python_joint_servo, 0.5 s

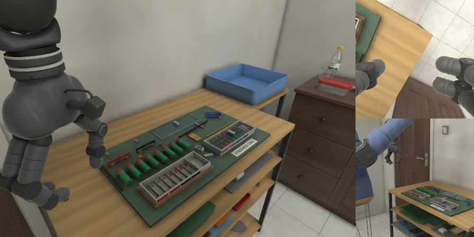R joints 124 -3 -107 102 -65 29 84, 596 244 254, -1 0 -100, -38 92 0, 65, tips 0 -52 177, 15 35 164, -15 35 164. Torso joints 638. Base. Camera 288 308 520, 61 -61 -50, -70 -71 1
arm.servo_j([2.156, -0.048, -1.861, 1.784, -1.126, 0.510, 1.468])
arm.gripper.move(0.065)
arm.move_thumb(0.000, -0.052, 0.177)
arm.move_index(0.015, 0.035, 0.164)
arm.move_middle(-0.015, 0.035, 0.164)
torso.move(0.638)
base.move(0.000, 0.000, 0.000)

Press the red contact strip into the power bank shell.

arm.servo_j([2.142, 0.033, -2.004, 1.739, -1.072, 0.497, 1.093])
arm.gripper.move(0.026)
arm.move_thumb(0.000, -0.031, 0.159)
arm.move_index(0.015, 0.017, 0.160)
arm.move_middle(-0.015, 0.017, 0.160)
